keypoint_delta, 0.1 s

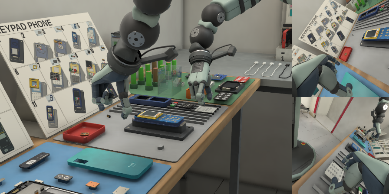R 163 329 1071, 19 98 -9, -43 -1 -90, 31, tips 13 9 91, 13 69 92, 5 36 62, -8 34 56. L -73 257 786, -2 100 -2, 69 0 -72, 40, tips 12 -3 98, 13 -76 98, 5 -37 62, -8 -34 55. Base. Camera 354, -1 28 96, 100 2 0

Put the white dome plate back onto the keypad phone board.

R501512499501500504497500495t500500500i500500500m500501500r500500501 L500500500497500504503500497t500500501i499500500m500500500r500500500 B500500500
